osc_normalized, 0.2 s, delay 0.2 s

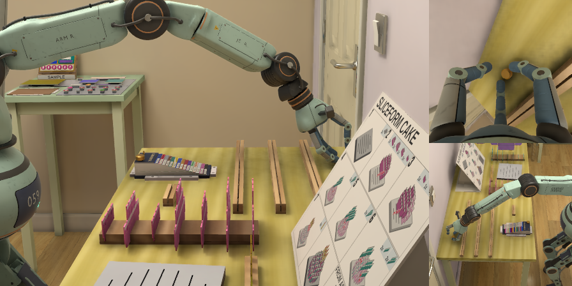R 773 169 30, 58 -3 -82, -82 5 -58, 36, tips 0 -26 147, 23 13 147, -22 13 146. Base. Camera 543 -1264 463, -5 96 -27, 100 5 -2

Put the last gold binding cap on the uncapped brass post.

[-0.002, 0.002, -0.002, 0.000, 0.000, 0.000, 0.49, 0.000, 0.000, 0.000, 0.000, 0.000, 0.000, 0.000, 0.000, 0.000, 0.000, 0.000, 0.000]
